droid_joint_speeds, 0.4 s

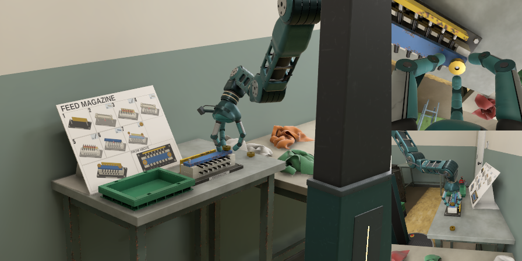R joints 24 34 60 37 -112 69, 514 -126 79, 0 1 -100, 9 -100 -1, 46, tips 0 -31 152, 27 16 152, -27 15 152. Torso joints 836. Base. Camera -1051 1246 707, 76 -60 -27, -62 -78 0

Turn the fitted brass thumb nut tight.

[0.00, 0.01, -0.01, 0.00, 0.00, 0.00, 0.77, 0.000, 0.019, 0.000, -0.019, -0.012, 0.000, 0.014, -0.009, 0.000, 0.000, 0.000, 0.000, 0.000]
